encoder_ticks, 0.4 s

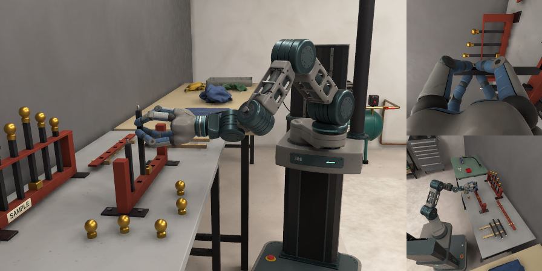R joints -31 57 43 101 62 -32 -89, 583 -393 207, 27 -96 -2, 68 20 -71, 18, tips 0 -18 155, 18 0 157, 0 19 156, -19 0 156. Torso joints 534. Base. Camera 1462 195 452, -88 -40 -26, -40 91 -3
1698,2696,2540,3199,2752,1683,1033,18,0,-18,155,18,0,157,0,19,156,-19,0,156,534,0,0,2048

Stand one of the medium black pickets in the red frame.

1719,2685,2567,3176,2745,1673,1032,3,1,6,141,-21,2,126,3,-19,128,18,2,129,534,0,0,2048
